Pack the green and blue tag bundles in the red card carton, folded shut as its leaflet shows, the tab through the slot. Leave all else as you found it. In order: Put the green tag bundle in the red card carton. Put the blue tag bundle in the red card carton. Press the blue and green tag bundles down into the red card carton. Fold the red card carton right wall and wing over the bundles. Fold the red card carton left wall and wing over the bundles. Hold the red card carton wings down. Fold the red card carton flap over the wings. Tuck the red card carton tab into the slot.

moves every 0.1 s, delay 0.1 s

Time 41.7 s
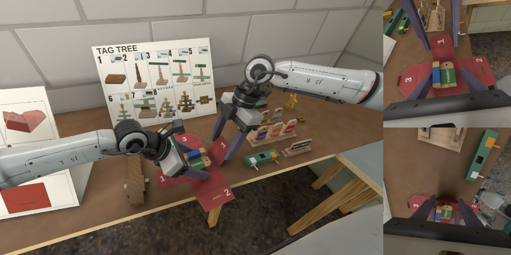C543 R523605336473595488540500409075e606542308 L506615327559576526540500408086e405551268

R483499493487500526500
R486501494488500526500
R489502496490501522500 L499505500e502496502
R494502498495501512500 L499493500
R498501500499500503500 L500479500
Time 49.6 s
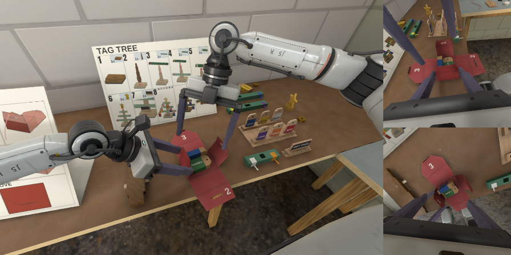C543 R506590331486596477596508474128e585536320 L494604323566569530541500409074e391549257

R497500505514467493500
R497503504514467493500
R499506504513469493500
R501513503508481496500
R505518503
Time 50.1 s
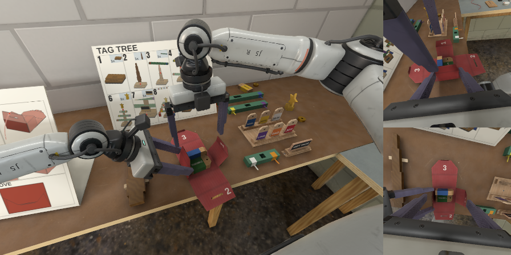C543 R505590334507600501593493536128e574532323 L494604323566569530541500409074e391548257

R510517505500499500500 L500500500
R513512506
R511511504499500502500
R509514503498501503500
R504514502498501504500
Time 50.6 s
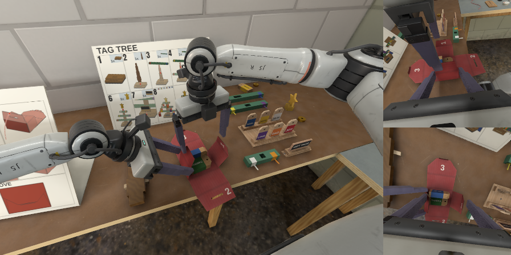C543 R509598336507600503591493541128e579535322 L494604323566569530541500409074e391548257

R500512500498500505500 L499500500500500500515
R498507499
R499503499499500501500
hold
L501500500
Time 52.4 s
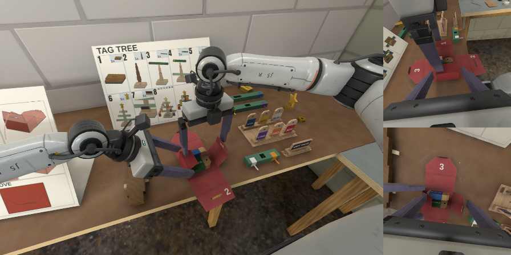C543 R510603336500600500591500541128e583538320 L494604323566569530541500409090e391548257

R497500499 L482481478501497499460
R494500497500500500468 L489491468501495499500
R492500496 L499503461500493499500
R489500495500499500485 L508512458500491498460
R489500496 L513515456501491497460
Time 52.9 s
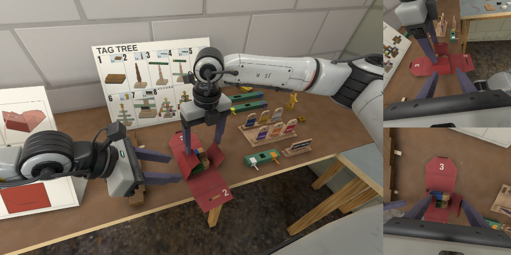C543 R508603335500600500591500541096e582538321 L487598310564568535548501412049e381543246

R490500496500500500493e491496503 L513516456501491497460
R492500496 L512517459501490498460
R494500497 L513520466501491498460
R497500499500499500500 L515530484501494498474
L516539502
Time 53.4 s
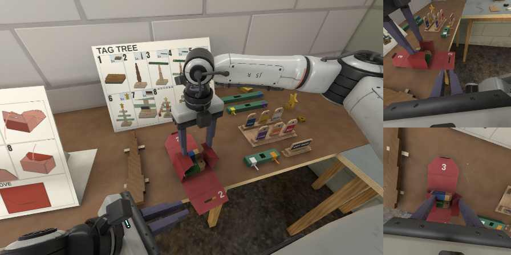C543 R503602333500600500591500542076e577537322 L494608287559565548563500422009e381563238

R500502501 L520538515e522526511
R500503500 L524532521e525518520
R501503500 L522522519
L516513514
R500501500 L508505508
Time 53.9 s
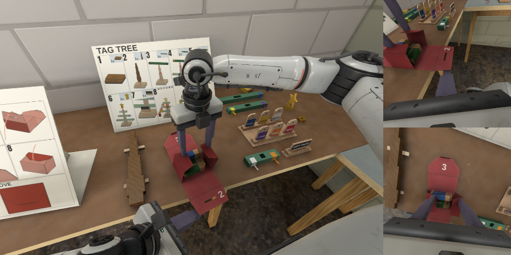C543 R503603333500600500591500542076e577538322 L505626293559564549564500423000e393578243

hold
hold
L499500500
hold
hold
R498500499500500500497 L497500499
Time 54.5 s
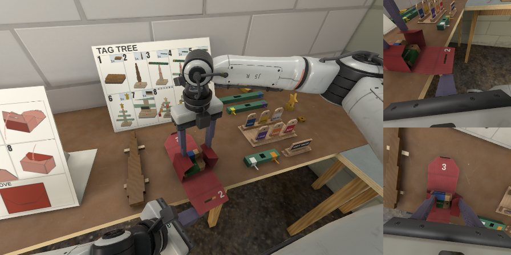C543 R503603333500600500591500542076e577538322 L507627295559564549564500423000e395579245

R495500498 L494500497
R493500497500500500495 L492500496
R493500496 L491500495500499500500
R494500497 L492500496
R496500498 L494501498
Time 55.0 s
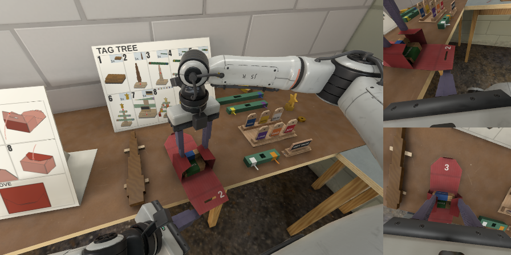C543 R500603332500600500591500542071e575538323 L504627293559564549564500424000e392579242

R498501499
R499501500 L500500499
hold
hold
L505482498
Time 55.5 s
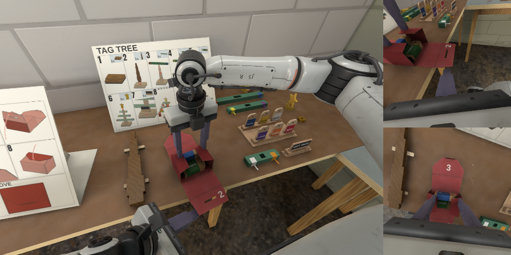C543 R499603331500600500591500542071e574538323 L503627293559564550565500424000e391578240

R500501500 L510465497e506488519
R500501500 L507459500500500501500e504481522
L501461504e500477518
L496461510e496473514
L492464517e493470511
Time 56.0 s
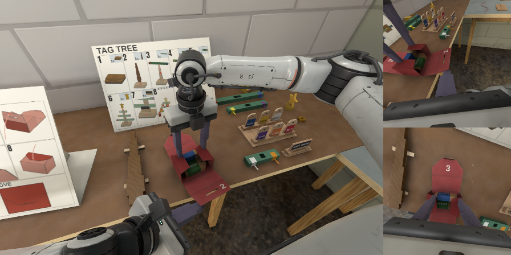C543 R499603331500600500591500543071e574538323 L505611293558564550565500424000e392571248

L488469526e491469507
L486475531e491472503
L486484530e494478501
L487492527e495486499
L489498521e498493499
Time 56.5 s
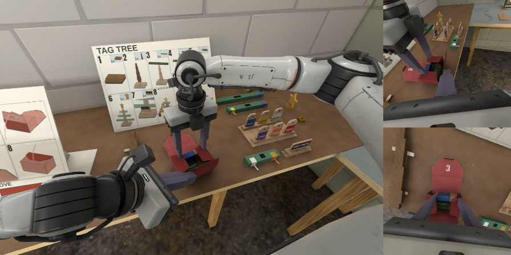C543 R499603331500600500591500542071e574538323 L499596306558565549565500424000e388556251

L492501516e498496499
L494504512
L495506510
L497509507500499500500
L498510505
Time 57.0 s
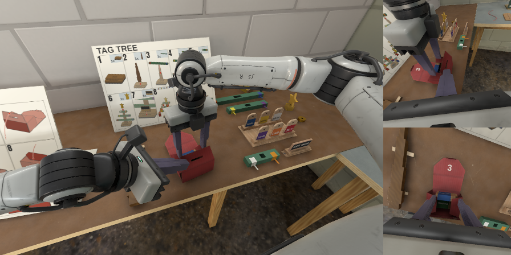C543 R499603331500600500591500542071e574538323 L495596314558564550565500424000e387554251

L498513503
R499500501500500500484 L499515501
R494495508 L500511500
R487489520500500500460
R478492534500500500460
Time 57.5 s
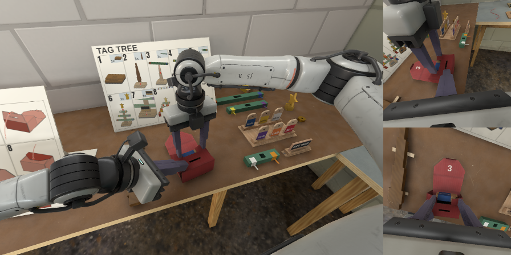C543 R498602333500600500591500542071e572537324 L494600316559563550565500424000e387557250

R471499546500500500467
R469504552
R470509552501499501483
R476521543
R483531531
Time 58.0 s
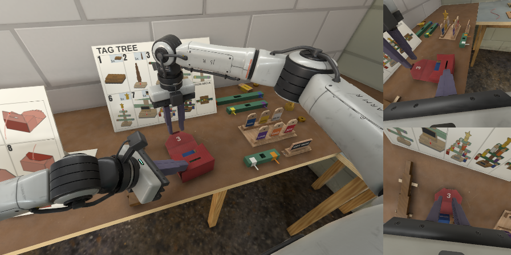C543 R485601353501600499591500542031e551537325 L494600316559563551565501424000e387557250

R491533517
R497527505
R500516500
hold
hold
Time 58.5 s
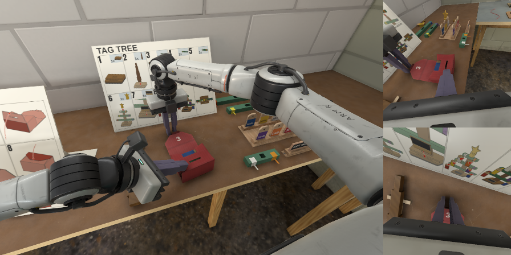C543 R479615364500600500590500543014e542544323 L494600316559563551565501424000e387557250

hold
hold
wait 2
R503501497
R505501495499499499500
R505497496
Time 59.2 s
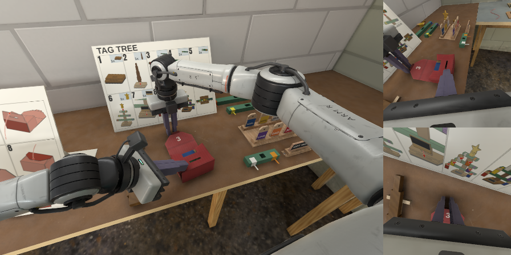C543 R480616363500600500590500543014e544544324 L494600316559563551565500424000e387557250

R502491497
R502485496
R503480494
R504474490
R506470486
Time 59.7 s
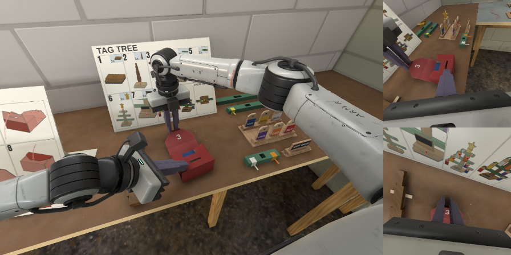C543 R482610361501600500590500544014e547541324 L494600316559563551565500424000e387557250

R509469481
R513470475500500500500
R515474470
R517480467
R518488465
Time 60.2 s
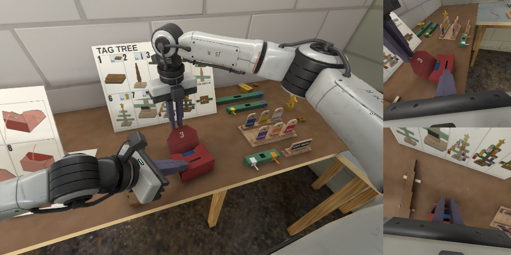C543 R487593349500600501590500544014e558534325 L494600316559563551565500424000e387557250

R517495465e523496498
R514502470e518499498
R511508477e514501498
R509513482e512505498
R506515486
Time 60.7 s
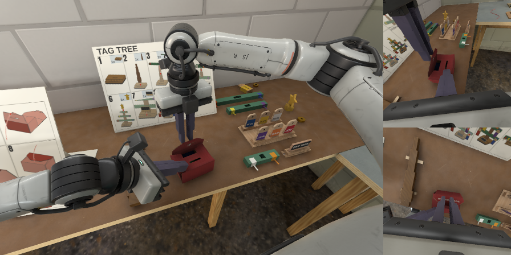C543 R495592332500600501590499544014e569532324 L494601316559563551565500424000e387557250

R504514492
R502512497
R500509500
R499506502
R499503503
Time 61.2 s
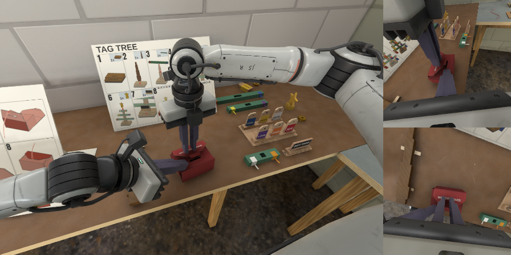C543 R497597328500600500590500544014e572534323 L494599316559563551565500424000e387556250

hold
hold
hold
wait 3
R501503499
R501505498
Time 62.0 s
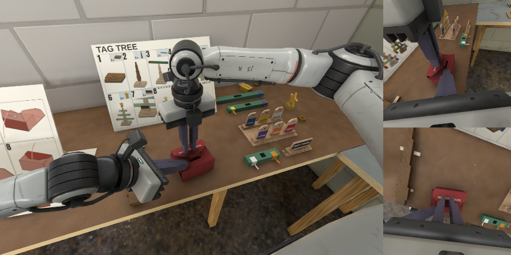C543 R497597329500600500590500544014e572535324 L494599316559563551565500424000e387556250

R501506498
R501505499
R501505499
R501505498
R501505498
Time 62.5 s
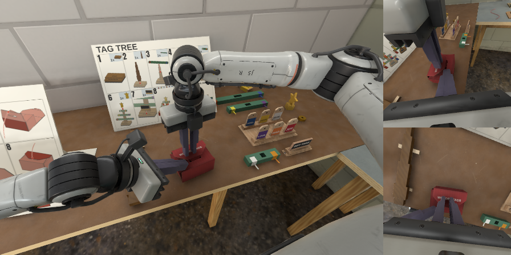C543 R498600328500600500590500544014e572536323 L494599316559563551565500424000e387556250

R501504499
hold
R500503500
hold
hold
R500499501 L493496497499500501512
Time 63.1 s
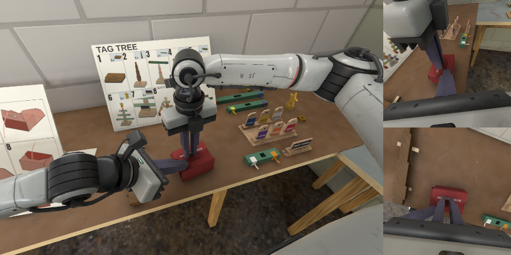C543 R498601327500600500590500544014e573536323 L494599316559563551565500424000e387556250

R500495501500500500527 L486487493499500501540
R500494499 L475477488500500500540
R501496498500500500540 L464476482499500500540
R501498498500500500540 L460476480499500500540
R501499499500500500540 L462477481500500500540e478478458
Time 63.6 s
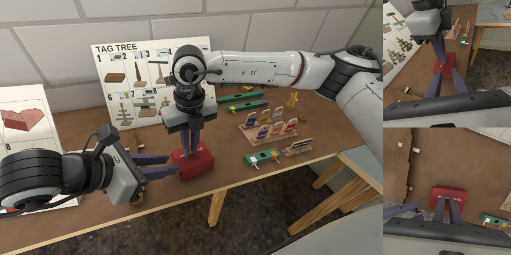C543 R498599327500600500590500544014e573535323 L483591311558564550565500424040e379550241

R502499499500500500540 L470482485500501500539
R502499499500500500540 L480488490
R501499499500500500540 L490495495
R501499499500500500540
R501499499500500500540 L500500500
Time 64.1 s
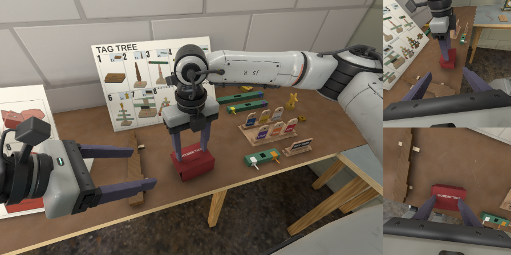C543 R499599326500600500590500544071e574535323 L470583304558564550565500424100e371543224

R500500500500500500528
R500500500
hold
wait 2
R500507500
R500514500
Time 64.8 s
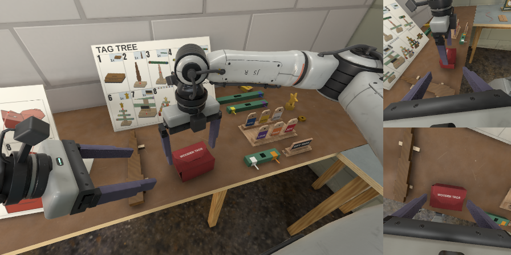C543 R499598326500600500590500544128e574535323 L469583304558564550565500424100e371543224

R500516500
R500513500500501501490
R501508501
R502503501500500500482
R502500501
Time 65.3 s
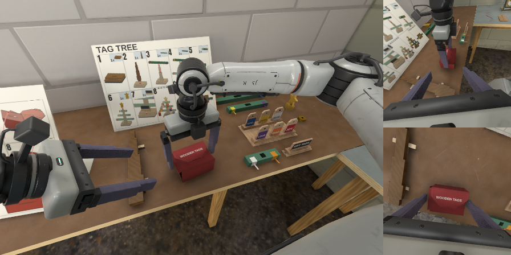C543 R499605326500600500590500543128e575538323 L469583304558564550565500424100e371543224

R502499501
hold
R500500500500500500516
hold
hold
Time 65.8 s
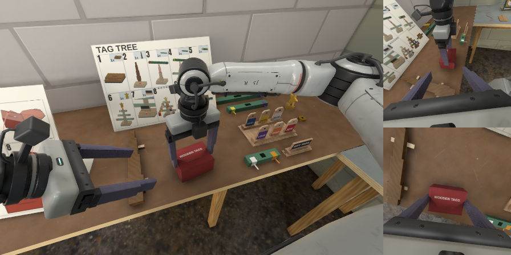C543 R500605326500600500590500543110e575538323 L469583304558564550565500424100e371543224

hold
hold
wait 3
R500490500
R501479501
R506469503
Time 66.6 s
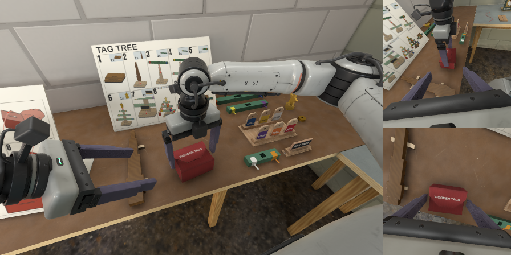C543 R500603326500600500590500543126e575538323 L469583304558564550565500424100e371543224

R512464506
R517462508
R518465508
R514473507
R509482505
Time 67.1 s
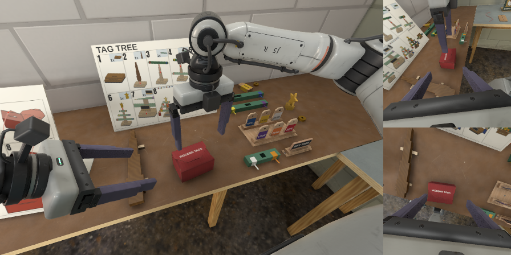C543 R506586329500600500590500543126e581530321 L469583304558564550565500424100e371543224

R505492502
hold
R500500500
hold
hold
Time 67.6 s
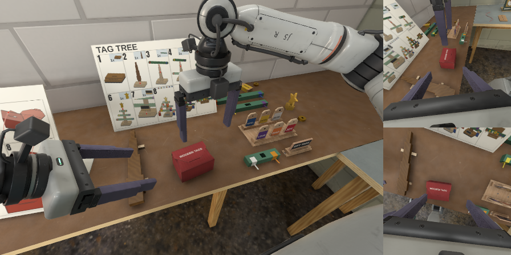C543 R509580330500600500590500543126e582528320 L469583304558564550565500424100e371543224

hold
hold
hold
hold
hold
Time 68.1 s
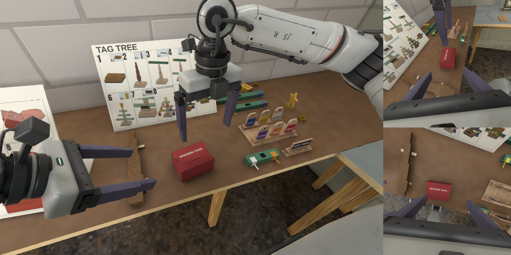C543 R509580330500600500590500543126e582528320 L469583304558564550565500424100e371543224

done
